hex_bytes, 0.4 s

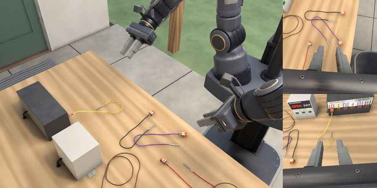R -57 591 835, -58 52 -63, -71 6 70, 26. L 180 581 496, -52 76 39, 65 5 76, 24. Camera 767, 0 69 72, 100 0 0

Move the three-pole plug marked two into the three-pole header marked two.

8A685FC4D7CC7AD7F6C2D7E3665A5C7815C880FC8D
